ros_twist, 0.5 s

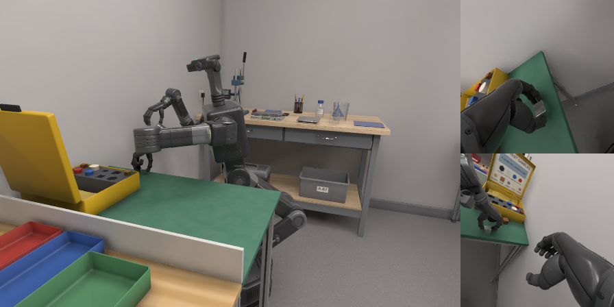R 393 -286 982, 18 21 -96, 83 50 26, 48, tips 15 15 124, 21 78 125, 4 79 125, -13 79 121, -27 81 109. L 435 -10 808, 0 1 -100, -95 31 0, 31, tips 15 -23 124, 24 -69 126, 6 -70 125, -10 -40 66, -21 -39 59. Base. Camera 258 1408 1307, -17 -94 -29, -98 18 2

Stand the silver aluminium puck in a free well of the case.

right_twist: {linear: {x: 0.000, y: 0.000, z: 0.000}, angular: {x: 0.00, y: 0.00, z: 0.00}}
right_gripper: {position: 0.049}
right_thumb: {thumb_x: 0.000, thumb_y: 0.000, thumb_z: 0.000}
right_index: {index_x: 0.000, index_y: 0.000, index_z: 0.000}
right_middle: {middle_x: 0.000, middle_y: 0.000, middle_z: 0.000}
right_ring: {ring_x: 0.000, ring_y: 0.000, ring_z: 0.000}
right_little: {little_x: 0.000, little_y: 0.000, little_z: 0.000}
left_twist: {linear: {x: 0.000, y: 0.000, z: 0.000}, angular: {x: 0.00, y: 0.00, z: 0.00}}
left_gripper: {position: 0.011}
left_thumb: {thumb_x: 0.000, thumb_y: -0.002, thumb_z: -0.001}
left_index: {index_x: 0.000, index_y: 0.009, index_z: -0.001}
left_middle: {middle_x: 0.000, middle_y: 0.014, middle_z: 0.000}
left_ring: {ring_x: 0.000, ring_y: 0.000, ring_z: 0.000}
left_little: {little_x: 0.000, little_y: 0.000, little_z: 0.000}
cmd_vel: {linear: {x: 0.000, y: 0.000}, angular: {z: 0.000}}
